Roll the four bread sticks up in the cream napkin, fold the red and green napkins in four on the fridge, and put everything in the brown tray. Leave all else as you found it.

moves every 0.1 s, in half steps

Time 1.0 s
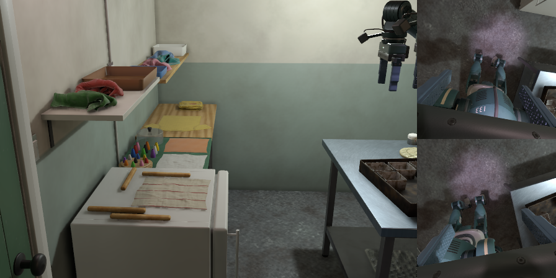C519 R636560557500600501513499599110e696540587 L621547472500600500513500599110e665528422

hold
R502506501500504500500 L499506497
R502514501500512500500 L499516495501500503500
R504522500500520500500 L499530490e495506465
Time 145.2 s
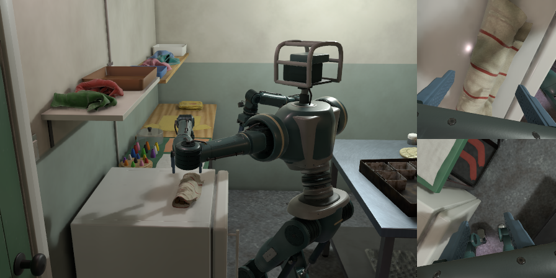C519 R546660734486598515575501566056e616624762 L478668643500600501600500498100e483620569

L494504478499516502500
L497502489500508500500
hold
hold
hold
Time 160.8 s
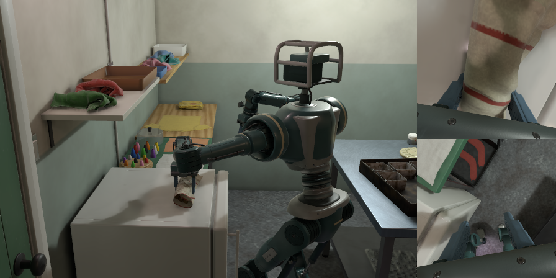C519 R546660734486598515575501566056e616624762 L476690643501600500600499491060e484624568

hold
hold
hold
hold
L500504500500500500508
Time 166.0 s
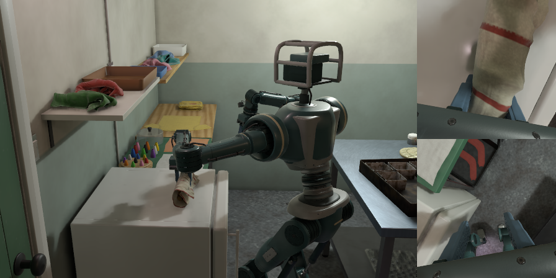C519 R546660734486598515575501566056e616624762 L475683643500600500600500491038e484623568

L500500500500500500497
hold
hold
hold
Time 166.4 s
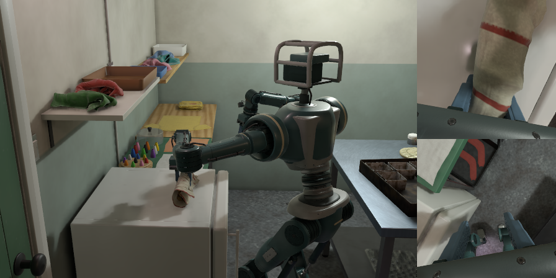C519 R546660734486598515575501566056e616624762 L475683643500600500600500491037e484623568

hold
hold
hold
hold
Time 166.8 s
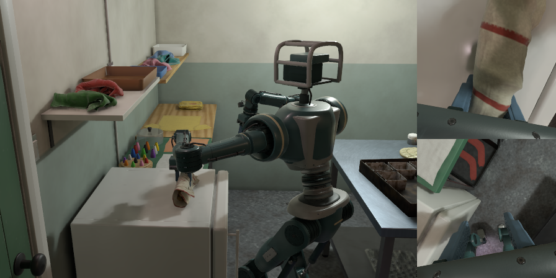C519 R546660734486598515575501566056e616624762 L475683643500600500600500491036e484623568

hold
hold
hold
hold
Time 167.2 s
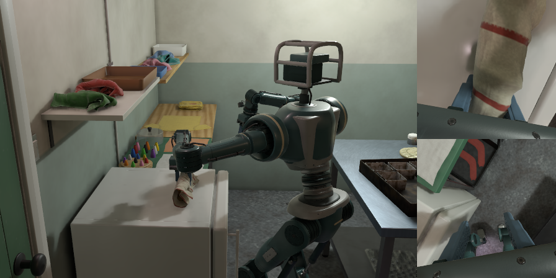C519 R546660734486598515575501566056e616624762 L475683643500600500600500491036e484623568

hold
hold
hold
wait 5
R500500500500498500503
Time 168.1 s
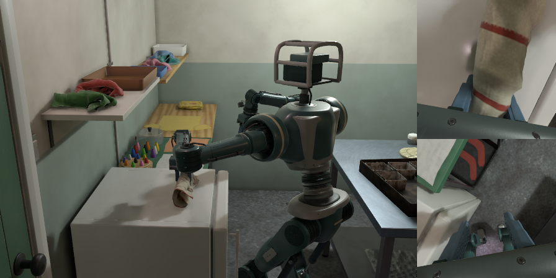C519 R546660734486598515575501566057e616624762 L475683643500600500600500491036e484623568

R493500500500492500500
R487500499501484503506
R480500498502476504500
R474500496502470504506
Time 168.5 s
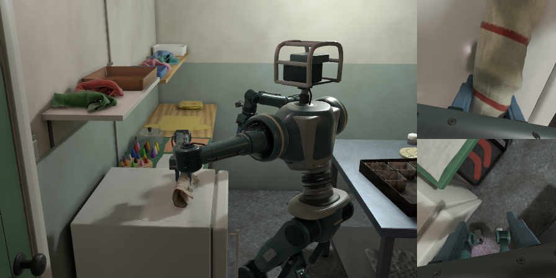C519 R543660734482597514565501576069e615625762 L475683643500600500600500491036e484623568

R472500497502468504500
R470500496501466505506
R471500494501466505500
R472502493502468504507
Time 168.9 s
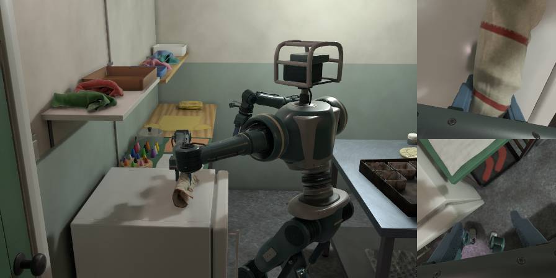C519 R536660733476597509544502590081e613625762 L475683643500600500600500491036e484623568

R473502491502468504500
R473502491501466505506
R471502490501466505500
R472502488502468504506
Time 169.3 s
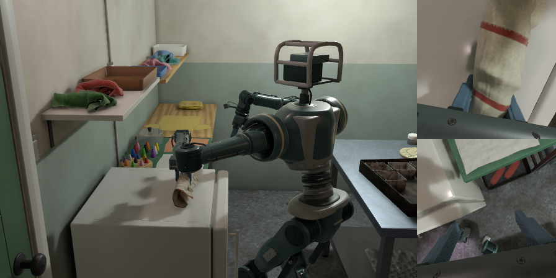C519 R530660731471596504520502598094e611626761 L475683643500600500600500491036e484623568

R472502488502468504500
R472504488501468505507
R472504488501468505500
R471502486502466504506
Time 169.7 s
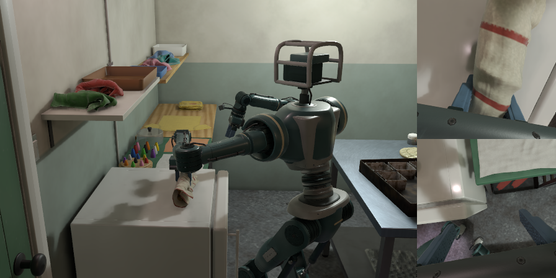C519 R524661729468595498496501600107e608628760 L475683643500600500600500491036e484623568

R471502486502466504500
R472504488501466505500
R471506486499468506500
R472506484497468505500
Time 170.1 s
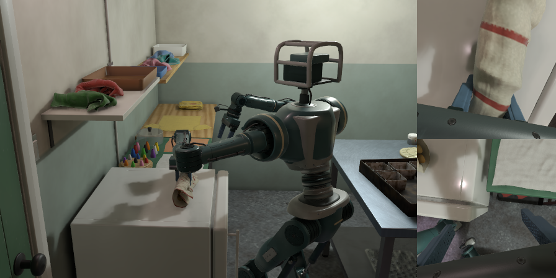C519 R518662725466594489471500596109e604629758 L475683643500600500600500491036e484623568

R472510481495468504500
R473514479494468506500e486510492
R471518478496468507500
R472520477496468507500
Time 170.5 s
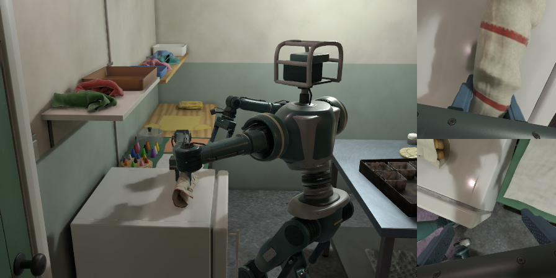C519 R512665721466592478448502586109e600631756 L475683643500600500600500491036e484623568

R473524475494468506500
R473526475494468506500
R471528474496468507500
R472530472496468507500
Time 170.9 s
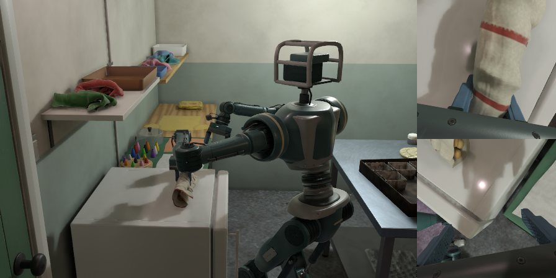C519 R506671715469589466429502570109e594636752 L475683643500600500600500491036e484623568

R473532470496468507500
R472534469494468506500
R472534469496468507500
R473534470496468507500
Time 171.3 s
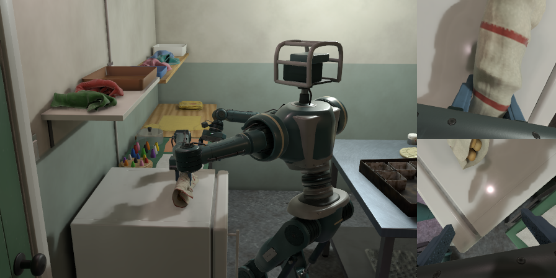C519 R500679709475586456414501551109e587640745 L474683643500600500600500491036e484623568

R479528476497474505500
R487520483498484503500
R493510491499492502500
hold
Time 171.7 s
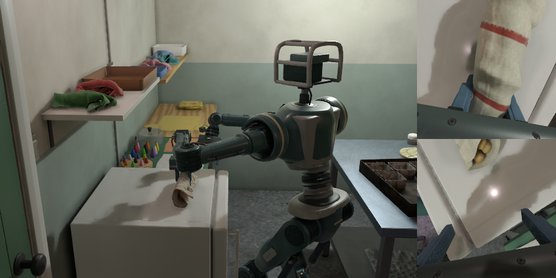C519 R497682706478585452409500541109e583642741 L475683643500600500600500491036e484623568

hold
hold
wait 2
L500496500
L500492500
